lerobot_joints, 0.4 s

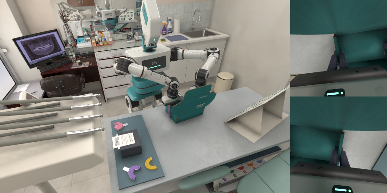R joints 116 11 -123 93 117 -65 71, 451 -38 17, 0 0 -100, -6 -100 0, 9. L joints 100 39 -101 101 -83 85 -123, 462 172 28, 0 0 -100, -6 -100 0, 8. Torso joints 297. Base. Camera 1100 -512 742, -75 33 -58, 43 90 -4
{"right_j1.pos": 116.2, "right_j2.pos": 11.3, "right_j3.pos": -122.6, "right_j4.pos": 92.8, "right_j5.pos": 117.2, "right_j6.pos": -64.5, "right_j7.pos": 70.9, "right_grip.pos": 7, "left_j1.pos": 100.4, "left_j2.pos": 39.3, "left_j3.pos": -100.8, "left_j4.pos": 101.0, "left_j5.pos": -82.7, "left_j6.pos": 84.5, "left_j7.pos": -122.7, "left_grip.pos": 7, "t1.pos": 296.9, "forward.pos": 0.0, "left.pos": 0.0, "turn_left.pos": 0.0}

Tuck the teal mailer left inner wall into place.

{"right_j1.pos": 119.0, "right_j2.pos": 12.1, "right_j3.pos": -120.8, "right_j4.pos": 92.6, "right_j5.pos": 119.6, "right_j6.pos": -67.7, "right_j7.pos": 69.9, "right_grip.pos": 22, "left_j1.pos": 99.8, "left_j2.pos": 39.4, "left_j3.pos": -101.1, "left_j4.pos": 101.1, "left_j5.pos": -83.3, "left_j6.pos": 83.9, "left_j7.pos": -122.7, "left_grip.pos": 7, "t1.pos": 302.7, "forward.pos": 0.0, "left.pos": 0.0, "turn_left.pos": 0.0}
